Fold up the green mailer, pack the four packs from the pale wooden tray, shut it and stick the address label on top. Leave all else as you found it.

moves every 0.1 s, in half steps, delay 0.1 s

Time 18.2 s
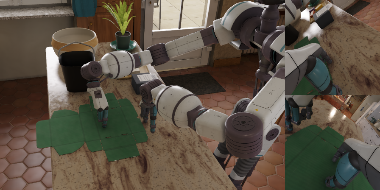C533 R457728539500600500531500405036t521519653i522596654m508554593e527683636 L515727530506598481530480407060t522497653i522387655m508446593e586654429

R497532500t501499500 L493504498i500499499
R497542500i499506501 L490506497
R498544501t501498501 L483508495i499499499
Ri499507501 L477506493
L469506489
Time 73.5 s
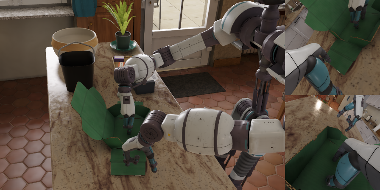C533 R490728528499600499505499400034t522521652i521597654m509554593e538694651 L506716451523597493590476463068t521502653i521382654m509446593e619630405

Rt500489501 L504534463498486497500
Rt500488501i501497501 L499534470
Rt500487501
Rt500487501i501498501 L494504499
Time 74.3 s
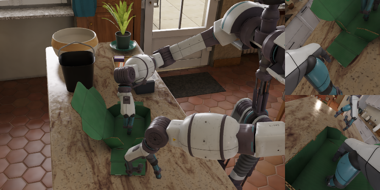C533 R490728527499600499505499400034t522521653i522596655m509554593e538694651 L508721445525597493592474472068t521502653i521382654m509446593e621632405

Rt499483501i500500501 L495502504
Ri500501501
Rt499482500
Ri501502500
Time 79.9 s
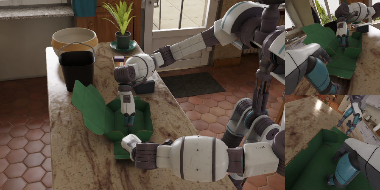C533 R491728530500600499505499400033t523524653i521599655m509555593e538694653 L500718469508593536565523427051t521487653i523385654m509446593e616655410

Rt496498501i500495500 L490488510503512508500t500501500i499504501e487496506
Rt496500501i501486502 L497506500502500499500t500504500i500503500
Rt496501501i502484502 L500520484498490491500
Ri502482501 L503530478497484487500
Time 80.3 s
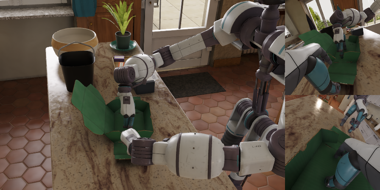C533 R491728528500600501505501400047t524517653i519614654m509555593e538693651 L499715470507593537559526424048t521488653i521393655m509446593e615654410

Ri503480500 L503532478497482487500t500504500i500498500
Ri503479500 L502534480497482487500i500497500
Ri503479500 L504536482497484487500
Ri503480499 L504534482497484487500
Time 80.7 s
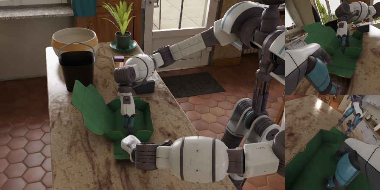C533 R491728528500600500505500400044t523515654i520606654m509555593e538693651 L500720466510593536569520430052t521491653i522393654m509446593e617654409

Rt496505500i503481499 L501528476496486488500
Rt497506500i503483499 L498508456
L494480444500500500500t500497500i500503500e508486494
L490452452503512510500t500495500i500506500e502484496
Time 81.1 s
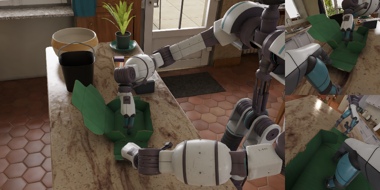C533 R491728528500600500505500400039t523516654i521597654m509555593e538694651 L502723460513593535576513436053t521492653i522392654m509446593e619653409

Rt497507499 L486436473505524516500t500495500i500506500e490488500
Ri502489499 L481430489505530519500t500499500i500502500e481492505
L477438503502530519500t500492500i500508500m500500498e473492508
Rt498508500 L470452524495530517500t500499500i500502500m500499500
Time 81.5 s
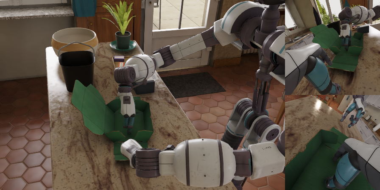C533 R491728528500600499505499400040t523515653i521596654m509555593e538694651 L500711453508593536564523427046t521488653i522397654m509446593e618651408

L465472543488528514500t500496500i500505500m500500501
Rt498508500i503489500 L460490562483526514500t500495500i500505500m500500501
Rt498508500i503490500 L459498571480526513500t500491500i500509500e446488525
Rt498509500 L457502572478526515500t500489500i500506500e443484527
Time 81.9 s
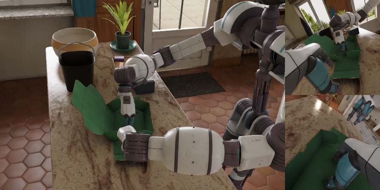C533 R491728528500600499505499400039t523516653i521597654m509555593e538694651 L494703461503596529545524414038t521483653i522403654m509446593e610649412

L457502572478526515500t500491500i500505500e444484529
Ri502490499 L457502572478526515500t500497500i500504500e444486532
L459502571480524513500t500497500e445486533
L459500571480524513500t501492499i501509499m500500498e446484535
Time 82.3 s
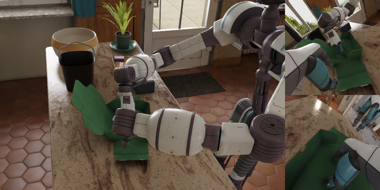C533 R491728528500600499505499400039t524517654i522597655m509555593e538694652 L486702476497599513526514404024t521473653i522411655m509446593e598646418

L461502567480524513500t500501500i500499500m500500499e450484537
L467504554484520512500t500501500i500499500m500500501e458488531
Rt497509499 L476502537489514509500
Ri501491500 L486506518m500500501
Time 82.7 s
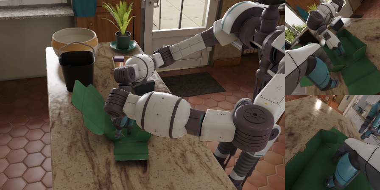C533 R490728528500600499505499400039t524517654i522598654m509555593e538694651 L479702489488599501509502400021t521471653i522413654m509446592e587643425

Rt498509499 L491504505
L493504498500500500500
hold
L492508503t500499500i500501500
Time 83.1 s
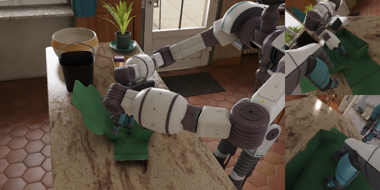C533 R491728528500600499505499400038t523517653i522598655m509555593e538694652 L478702491486599499506500400022t521471653i522413654m509446593e585642427

L492520522502496499500t500497500i500502500m500500499
L490532539502492499500t500499500i500499500m499500500
L489546547500492500500t500497500i500502500m499500500
L489554541500494500500t500496500i500504500m500500501
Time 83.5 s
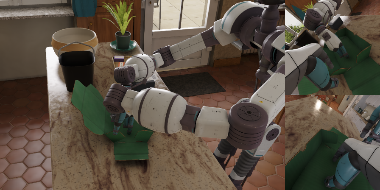C533 R491728528500600499505499400038t523517653i521598655m509555593e538694652 L477704496486599499508500400019t521470653i523413654m508446593e584644428

L491556525i500504500e493518511
L492548506500498500500t500496500i500504500
Rt498508500 L495536497t500496500i501504500
L495532497
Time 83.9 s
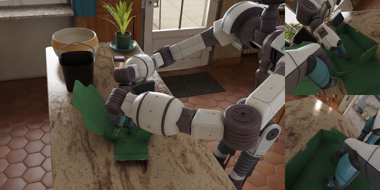C533 R491728528500600499505499400038t524517653i521598655m509555593e538694652 L477714502486599498511500401014t522466653i523417655m508446593e583647430

Ri501491499 Lt500496500i501504500
Lt500496500i500504500
L494504499t500496500
Rt498509500i501492500 Lt500496500i500504500
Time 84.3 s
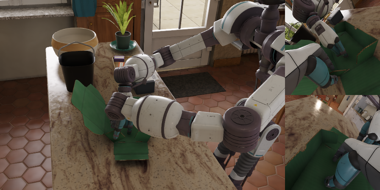C533 R491728528500600499505499400039t523517653i521598654m509555593e538694652 L477717501486599498512500401007t522461653i524422655m508446593e583649431

Lt499496500i500504500
Lt499496500i500504500
Ri502492500 Lt500496500i501504500
Lt500496500i500504500
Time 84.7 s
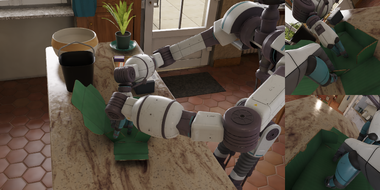C533 R491728528500600499505499400038t523518654i521598655m509555593e538694651 L477717501486599498512500401000t521456653i524426655m508446593e583649431

Lt500495500i500504500
Lt500495500i500504500
Lt500495500i501504500
Lt500497499i500503499m500500499
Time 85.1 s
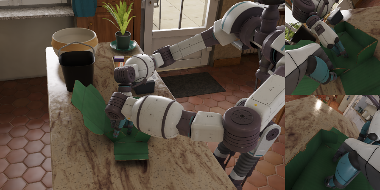C533 R491728528500600499505499400038t523518654i521598655m509555593e538694652 L477717501486599498512500401000t521452654i524430655m508446593e583649431

Lt501489496i502511496m500500497
Rt499508499 L493508498t502482492i503518492m500501496
Lt502480492i503520492m500500496
Lt502480492m500500496
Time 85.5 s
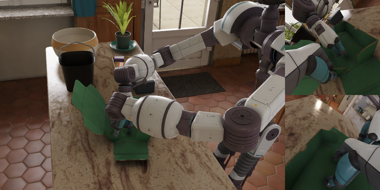C533 R491728528500600499505499400038t523518654i521598655m509555593e538694652 L477717501486599498512500401000t522450653i525432655m508446591e583649431

Ri501492500 Lm500500496
Lm500500496
L500506500m500500496
L508508501
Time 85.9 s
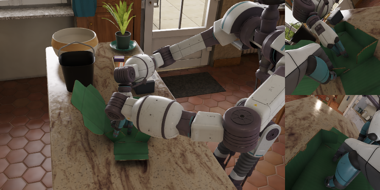C533 R491728528500600499505499400038t524517653i521598655m509555593e538694652 L477717501486599498512500401000t521450653i525432655m509446586e583649431

Ri501493500 L514510502i504519492m500500496
L514512502
L512514503
L512514503m500499498
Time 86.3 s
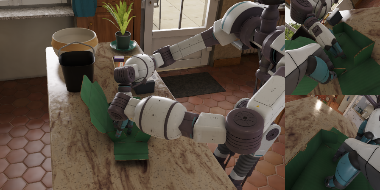C533 R491728528500600499505499400038t524518653i521598655m509555593e538694652 L480718502486599498512500401000t522450653i526432655m509446581e585650429

Rt498508500 L512516503
L512518503
L512518503
Ri502493500 L512520503
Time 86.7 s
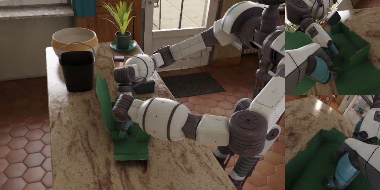C533 R491728528500600499505499400038t523518653i521598655m509555593e538694652 L483720502486599498512500401000t521450653i527433655m509445579e587651427

L510520503t504480493i501519492m500499499e506500495
L508520504
L502520503
L501526502
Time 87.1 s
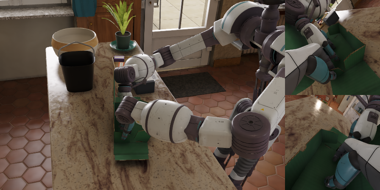C533 R491728528500600499505499400038t524517653i522598655m509555593e538694652 L486722503485599498512500401000t520450653i527433655m509444579e589651426

L501528502
Lt504480492
hold
hold
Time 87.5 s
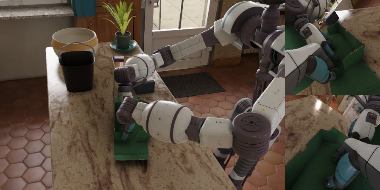C533 R491728528500600499505499400038t523517653i521598655m509555593e538693651 L487723503485599498512500401000t519450653i526433654m509444578e590652426

L496518498t505482493i502517493
L495514494t502492497i500508497
L496508488t500501500i499500500
L496504485i500499500
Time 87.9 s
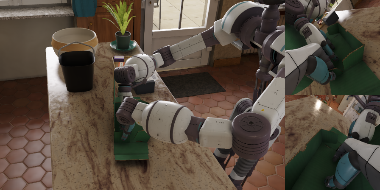C533 R491728528500600499505499400038t523518653i521598655m509555593e538694652 L487723503486599498512500401000t518450652i526432655m509444578e589652426

Rt499507500 L493500485
L493492488
L494466492t501501500i500500499
L495438494t501502500i500499499e503464490
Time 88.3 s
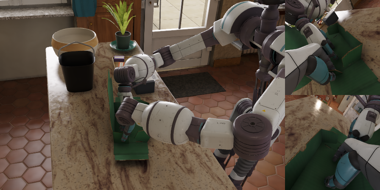C533 R491728528500600499505499400038t524517653i522598655m509555593e538694652 L487722500486599498512500401000t517451652i526431655m509444578e590651425

L499420488500494497500t501506500i499495500m500500502e508452484
Ri501494499 L505426478499486496500t503511500i498490500m500501507e517454479
L514452463498476491500t502512501i497488501m500502509e529464475
L518478452497470490500t502512501i497488501m500502509e536470471
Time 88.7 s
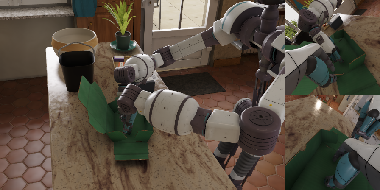C533 R491728528500600500505500400038t524518654i522599654m509555593e538694652 L488705497487599496518499402005t520460653i525424654m509445583e592643421

L522494447497466487500t501511500i498488500
Ri500493500 L522496450497464490500t501511500i498488500m500501504
Rt498507499 L522494450497462490500t501512500i499488500m500500503
L523494449496464488500t500511500i499490500
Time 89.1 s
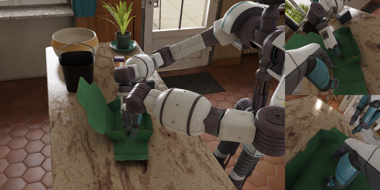C533 R491728528500600500505500400038t524518654i521598654m509555593e538693651 L494702487496600492542494409025t521473653i522409655m509447591e601637415

Ri501493501 L522494447496464488500i499495500m500499502e538474477
L519496447497464490500t500499500i500502500e538474477
L519498447500464490500t500501500i500501500e539480479
Rt498507500 L521506445501464489500t500504500i500496500e539490479
